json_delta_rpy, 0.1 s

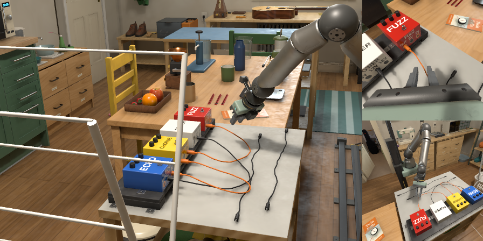R -67 -553 98, -45 -49 -75, -73 68 0, 23. Base. Camera 1487 -242 712, -88 -30 -36, -31 95 -4

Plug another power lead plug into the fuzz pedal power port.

{"arm": {"position": {"x": -13.7, "y": 14.7, "z": 0.1}, "rotation": {"roll": 0.0, "pitch": -0.1, "yaw": -6.2}}}
